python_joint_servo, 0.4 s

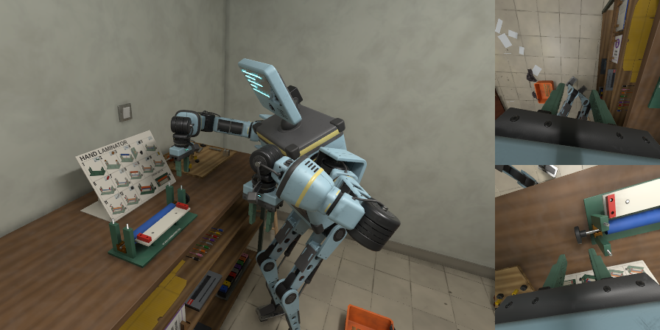R joints 121 35 -81 97 -85 101 -71, 515 -169 179, 1 0 -100, 73 69 1, 42. L joints 126 71 -76 123 107 -108 -94, 380 337 220, 0 0 -100, 51 -86 0, 48. Torso joints 418. Base. Camera 710 955 719, -37 -83 -41, -92 39 5
right.servo_j([2.105, 0.619, -1.406, 1.694, -1.482, 1.768, -1.242])
right.gripper.move(0.042)
left.servo_j([2.204, 1.246, -1.320, 2.149, 1.868, -1.891, -1.649])
left.gripper.move(0.048)
torso.move(0.418)
base.move(0.000, 0.000, 0.000)

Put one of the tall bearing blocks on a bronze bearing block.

right.servo_j([2.068, 0.961, -1.402, 1.859, -1.487, 1.758, -1.396])
left.servo_j([2.203, 1.246, -1.321, 2.150, 1.867, -1.890, -1.648])
